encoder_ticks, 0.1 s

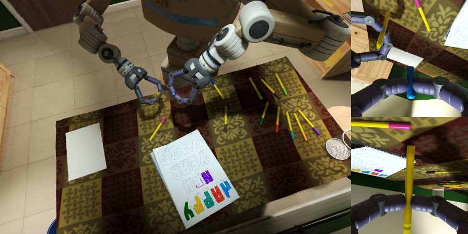R joints 71 9 -61 78 -56 -4 -34, 458 109 121, 10 83 -55, -100 8 -5, 3, tips 0 -11 130, 0 8 130. L joints 98 56 -73 122 -64 -5 48, 469 184 211, 51 -51 -69, 44 85 -30, 4, tips 0 12 130, 0 -9 131. Torso joints 380. Camera 753 387 734, -37 -27 -89, -48 88 -6
2854,2146,1351,2937,1411,2008,1657,3,0,-11,130,0,8,130,3161,2681,1222,3435,1323,1991,2590,4,0,12,130,0,-9,131,380

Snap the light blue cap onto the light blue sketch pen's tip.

2869,2102,1367,2893,1362,1988,1790,0,0,-5,126,0,-2,125,3154,2613,1226,3401,1335,1981,2604,0,0,8,128,0,-3,127,380
